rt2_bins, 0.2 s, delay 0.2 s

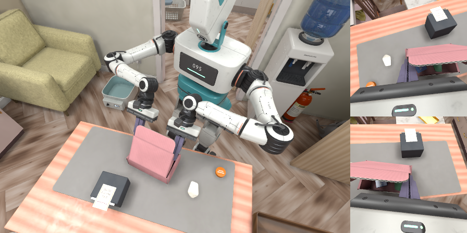R 518 -47 146, 53 12 -84, 19 -98 -2, 2. L 476 140 146, 52 12 -85, 24 -97 2, 2. Base. Camera 749 324 875, -49 -35 -80, -62 78 4

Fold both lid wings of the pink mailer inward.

0 125 127 121 132 111 130 254 124 128 121 132 111 128 254 128 128 128
